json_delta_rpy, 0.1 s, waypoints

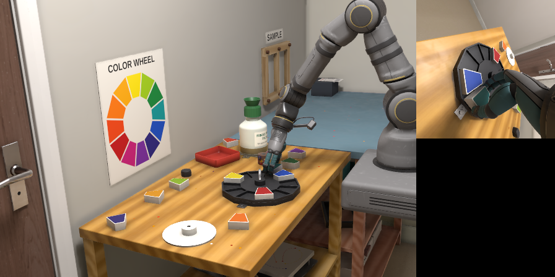R 406 73 42, 26 -13 -96, -1 99 -13, 43, tips 13 12 104, 18 67 105, 3 67 105. Base. Camera -123 1344 552, 48 -83 -29, -87 -49 -6

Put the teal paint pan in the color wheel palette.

{"arm": {"position": {"x": 0.0, "y": 5.0, "z": -4.5}, "rotation": {"roll": 0.1, "pitch": 0.1, "yaw": 0.0}, "grip": 0.34, "thumb": {"thumb_x": 1.0, "thumb_y": 18.5, "thumb_z": -3.2}, "index": {"index_x": -0.5, "index_y": -11.8, "index_z": -1.9}, "middle": {"middle_x": 0.2, "middle_y": -6.6, "middle_z": -1.3}}, "base": {"forward": 0.7, "left": -0.2, "turn_left": -0.1}}
